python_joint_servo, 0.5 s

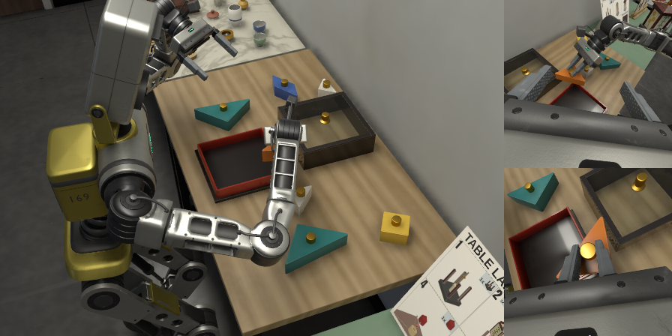R joints 72 20 -67 95 -98 63 -11, 466 94 155, 13 70 -70, 98 -17 0, 24. L joints 51 56 12 138 -75 93 18, 318 191 364, 57 -66 -48, -77 -64 -5, 110. Torso joints 347. Base. Camera 170 -1044 1192, 13 70 -70, 98 -22 -4
right.servo_j([1.264, 0.340, -1.175, 1.656, -1.705, 1.096, -0.193])
right.gripper.move(0.024)
left.servo_j([0.896, 0.981, 0.214, 2.415, -1.309, 1.624, 0.322])
left.gripper.move(0.110)
torso.move(0.347)
base.move(0.000, 0.000, 0.000)

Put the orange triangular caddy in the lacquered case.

right.servo_j([1.200, 0.305, -1.176, 1.608, -1.531, 1.157, -0.541])
right.gripper.move(0.010)
